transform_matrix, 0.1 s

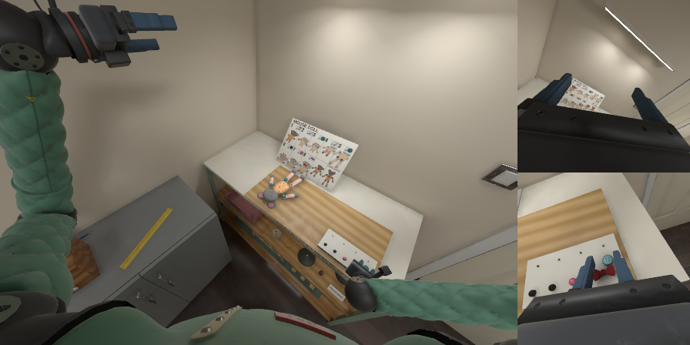R 377 -408 859, 56 -55 -62, -70 -71 0, 34. L 579 246 1558, 76 -64 -7, -58 -73 37, 110. Base. Camera 140 5 1618, 69 5 -72, 7 -100 0
right matrix: 0.448 -0.699 0.557 0.377 -0.434 -0.715 -0.548 -0.408 0.782 0.003 -0.624 0.859; gripper: 0.034
left matrix: 0.291 -0.575 0.764 0.579 0.244 -0.728 -0.641 0.246 0.925 0.373 -0.072 1.558; gripper: 0.110
base: 0.000 0.000 0.000

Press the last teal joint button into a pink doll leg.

right matrix: 0.447 -0.699 0.557 0.378 -0.434 -0.715 -0.548 -0.412 0.782 0.003 -0.624 0.854
left matrix: 0.290 -0.576 0.764 0.579 0.244 -0.728 -0.641 0.246 0.925 0.372 -0.071 1.558
